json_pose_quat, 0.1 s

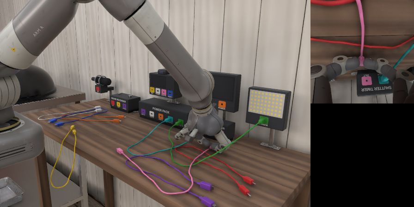R 622 -342 16, 49 9 -87, 0 99 10, 5, tips 0 -17 158, 30 126 155, 0 12 160, -30 127 155. Base. Camera -116 -783 392, 70 67 -25, 69 -72 0
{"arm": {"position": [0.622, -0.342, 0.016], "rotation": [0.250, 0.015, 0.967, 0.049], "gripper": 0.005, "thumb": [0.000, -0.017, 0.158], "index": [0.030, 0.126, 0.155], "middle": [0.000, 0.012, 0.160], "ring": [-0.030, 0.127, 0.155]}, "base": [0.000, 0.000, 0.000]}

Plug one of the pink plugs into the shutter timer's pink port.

{"arm": {"gripper": 0.000, "thumb": [0.000, -0.017, 0.159], "middle": [0.000, 0.011, 0.160]}}
